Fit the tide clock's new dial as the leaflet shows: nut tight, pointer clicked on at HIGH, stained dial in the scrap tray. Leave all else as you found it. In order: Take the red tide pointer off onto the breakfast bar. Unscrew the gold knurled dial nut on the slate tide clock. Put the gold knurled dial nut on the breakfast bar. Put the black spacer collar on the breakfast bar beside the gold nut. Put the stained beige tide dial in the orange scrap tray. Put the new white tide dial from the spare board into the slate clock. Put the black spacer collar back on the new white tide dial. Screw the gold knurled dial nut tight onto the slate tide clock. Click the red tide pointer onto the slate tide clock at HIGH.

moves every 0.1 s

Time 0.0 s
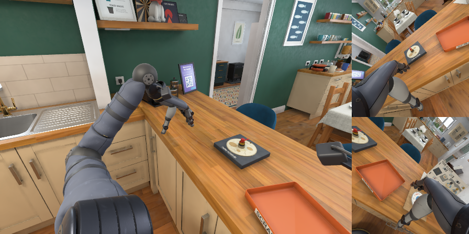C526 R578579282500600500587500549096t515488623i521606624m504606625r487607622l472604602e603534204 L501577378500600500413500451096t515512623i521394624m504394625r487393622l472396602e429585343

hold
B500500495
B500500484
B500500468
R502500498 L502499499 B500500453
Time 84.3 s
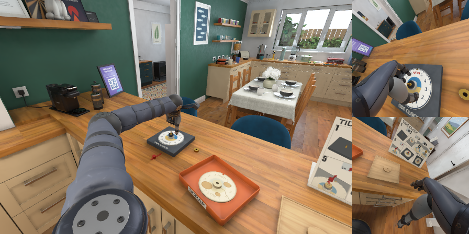C526 R574579254500600500587500549096t515488623i521606624m504606625r487607622l472604602e606530181 L502615437500600500505500400034t515487624i515419625m507457574r490459566l479460559e446564355

L540513476500492500500
L539511476500492500500
L538512476500492500500
L533513480500493500500
L525515485500495500500
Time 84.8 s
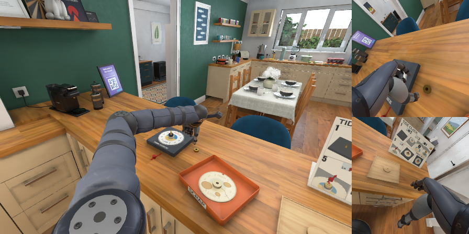C526 R574579254500600500587500549096t515488623i521606624m504606625r487607622l472604602e605530181 L523622424500600500520500402034t515487624i515419625m507457574r490460566l479461560e457565359

L514516491500497500500
L506516495
L501510499
L500503500
hold
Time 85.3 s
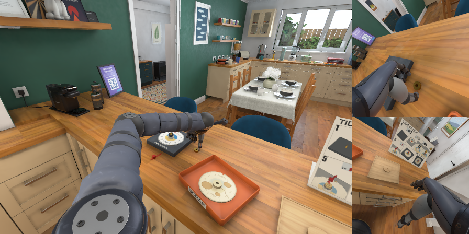C526 R574579254500600500587500549096t515488623i521606624m504606625r487607622l472604602e605530181 L527629422500600500523500403034t515487624i515419625m507457574r490460566l479461560e461567359

L501500499
hold
hold
hold
L499504500t500495500i500505500
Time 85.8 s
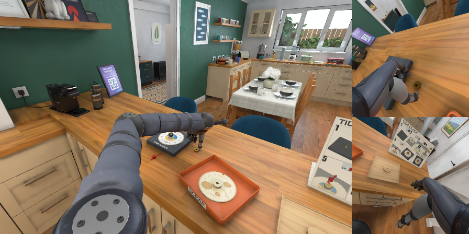C526 R574579254500600500587500549096t515488623i521606624m504606625r487607622l472604602e605530181 L527629421500600500523500403034t515487624i515419625m507457574r490460566l479461560e461567359

L499509500
L499511500t500495500i500505500
L500511500t500496500i500505500
L500511499t500496500i500505500
L499509499500500501500t500496500i500505500
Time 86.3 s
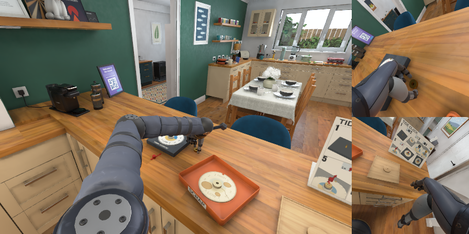C526 R574579254500600500587500549096t515488623i521606624m504606625r487607622l472604602e605530181 L527635421500600500523500403023t515480624i515428625m507457574r490460566l479461560e462568359

L499505500t500496500i500505500
Lt500496500i500505500
Lt500496500i500505500
Lt500496500i500505500
Lt500496500i500505500
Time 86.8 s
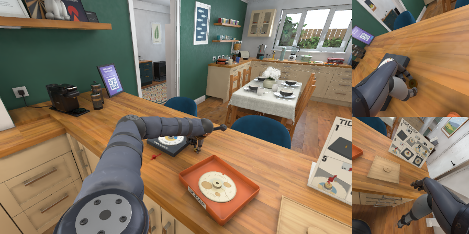C526 R574579254500600500587500549096t515488623i521606624m504606625r487607622l472604602e605530181 L527636421499600500523500403013t515474624i515435626m507457574r490460566l479461560e463568359

Lt500496500i501506500
Lt500498499i500503499
Lt500494498i501507497m500500499r500500499l500500499
Lt501488497i502511496m500500497r500500497l501500497
Lt501486497i502512497
L500498500t501487497m500500497r500500497l501499497
